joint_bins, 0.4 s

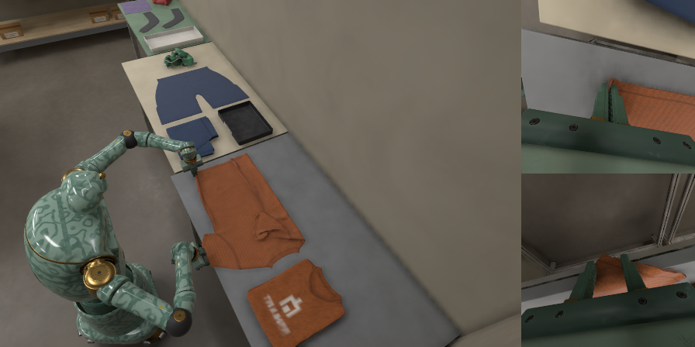R joints 96 58 -100 131 -155 86 57, 491 -217 785, 42 5 -91, 1 100 5, 39. L joints 104 39 -95 79 -122 97 99, 628 259 814, 6 1 -100, 100 -2 6, 3. Torso joints 189. Base. Camera 375 -845 2193, 33 53 -78, 88 -48 4

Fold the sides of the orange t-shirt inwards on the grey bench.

128 128 128 127 130 128 127 66 128 128 128 127 128 128 128 0 128 128 128 128
